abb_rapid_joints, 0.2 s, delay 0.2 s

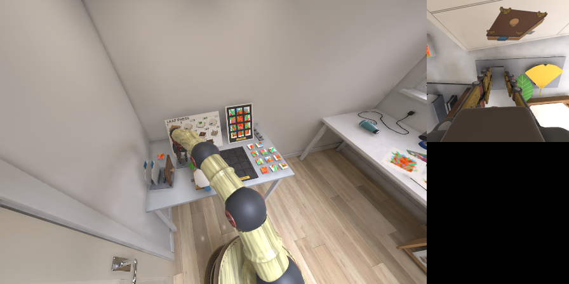R joints -29 53 28 41 0 57 22, 719 381 32, 1 0 -100, 13 -99 0, 32. Torso joints 258. Base. Camera 61 193 928, 68 -4 -73, -6 -100 0
MoveAbsJ [-28.9,52.6,28.1,41.3,-0.2,57.2,21.8], vmax, fine, tool0;
g_MoveTo 31.5;
Set_torso [257.6];
Set_base [0.0,0.0,0.0];

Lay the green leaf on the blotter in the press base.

MoveAbsJ [-29.0,52.0,28.5,41.7,-0.5,56.7,21.9], vmax, fine, tool0;
g_MoveTo 66.7;
Set_base [-0.1,-0.2,0.0];
